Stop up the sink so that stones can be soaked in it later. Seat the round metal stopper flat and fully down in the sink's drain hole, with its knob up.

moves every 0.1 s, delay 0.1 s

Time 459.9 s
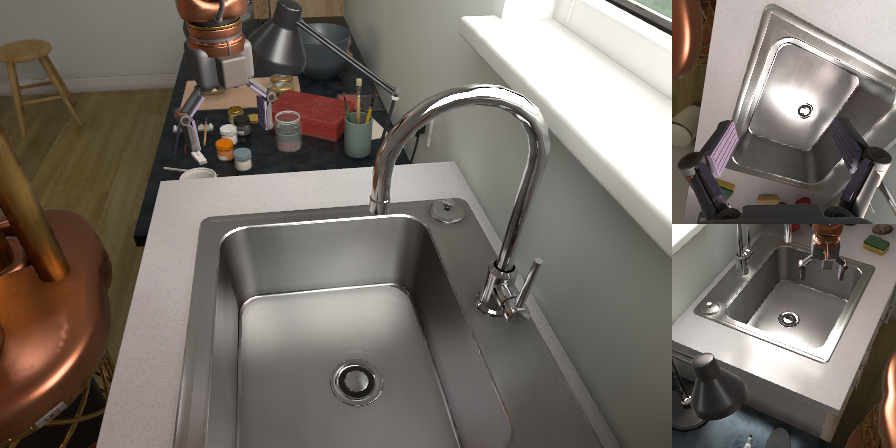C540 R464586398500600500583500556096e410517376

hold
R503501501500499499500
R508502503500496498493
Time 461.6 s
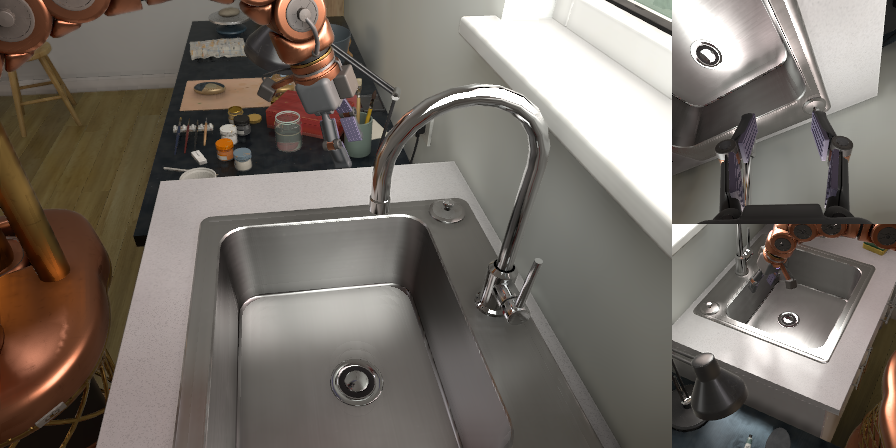C540 R509602417538592502522488597058e430535392

R539517515494485489500
R542519515494486489494
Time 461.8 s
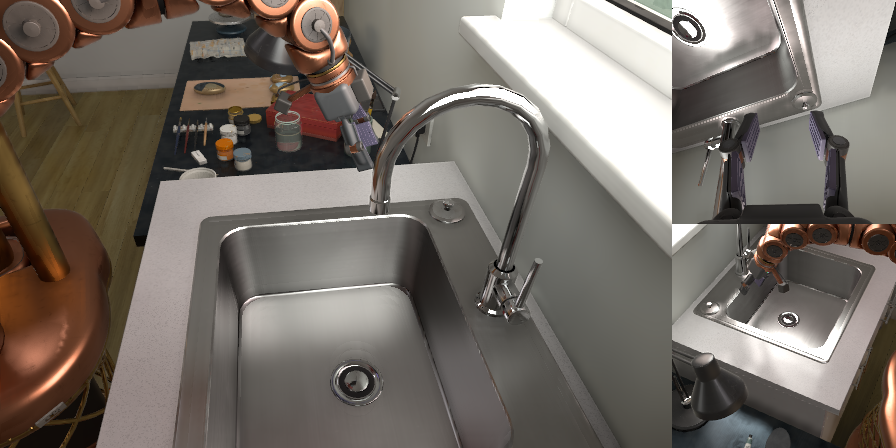C540 R517605420545589503511492599052e435540395

R543525515494488490500
R543527514495490491500
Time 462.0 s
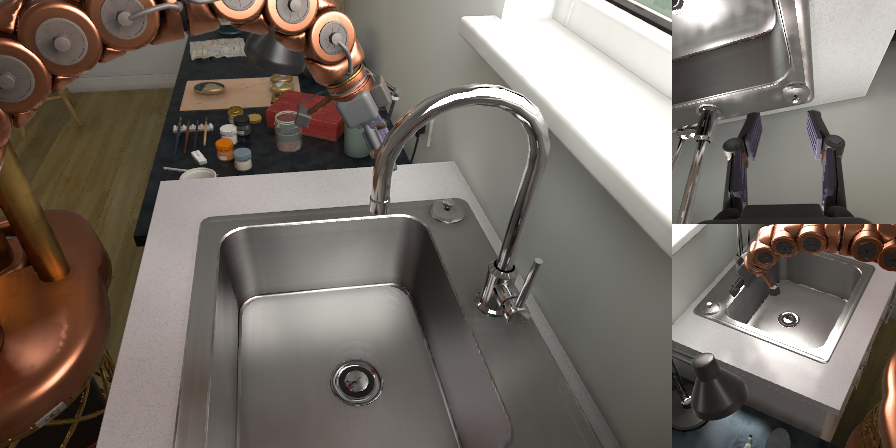C540 R526610424550587503501496600049e440546398

R540530512497492493500
R536530511498495494500
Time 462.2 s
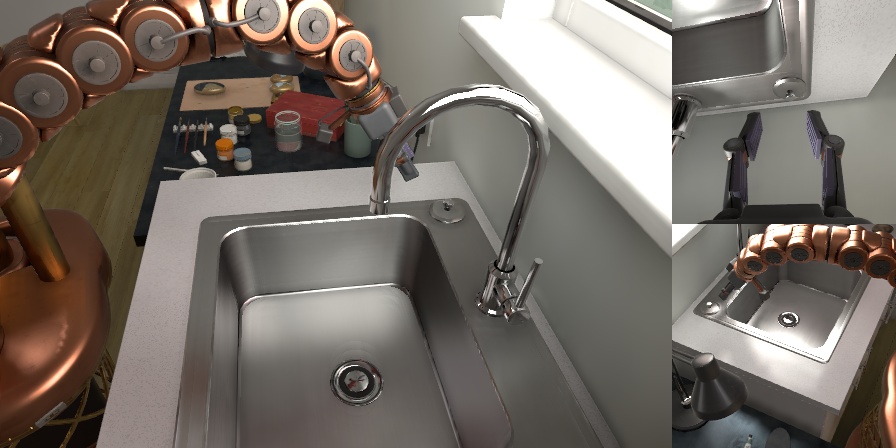C540 R535616426554584503495499600049e447554401

R528528508499498495500
R520519505
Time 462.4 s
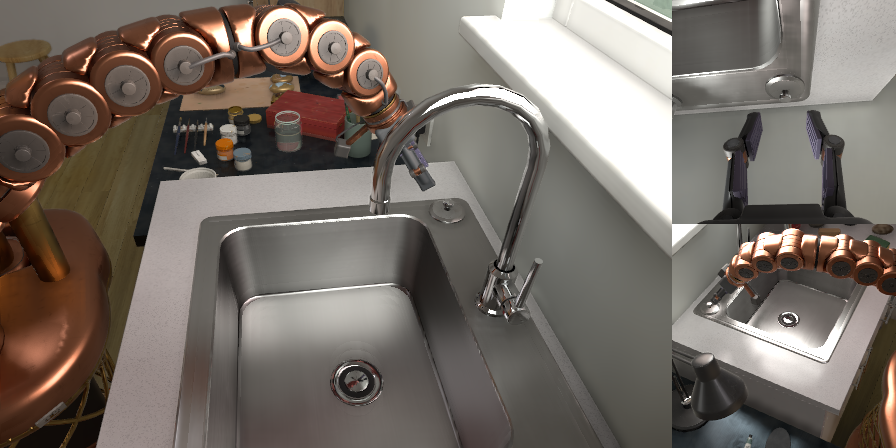C540 R541622428556583503494500600049e452562402

R511512502
hold
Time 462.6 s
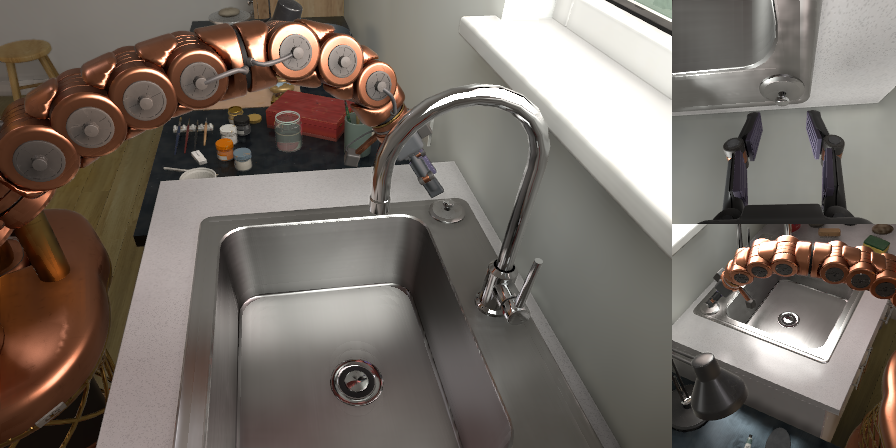C540 R544625429556582503493500600049e454565403

hold
hold
